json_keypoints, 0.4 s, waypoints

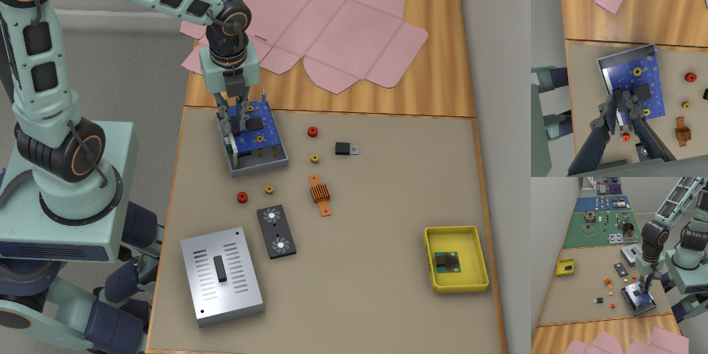R 295 165 78, 0 0 -100, 95 31 0, 13. Base. Camera 417 -712 1176, -4 56 -82, 100 6 -1
{"arm": {"points": [294.9, 164.7, 198.3, 279.6, 159.8, 78.2, 311.3, 170.1, 78.4]}, "base": [0.0, 0.0, 0.000]}

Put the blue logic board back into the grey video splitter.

{"arm": {"points": [294.9, 164.6, 184.7, 285.8, 161.8, 64.6, 305.2, 168.1, 64.7]}, "base": [-0.1, 0.0, 0.000]}
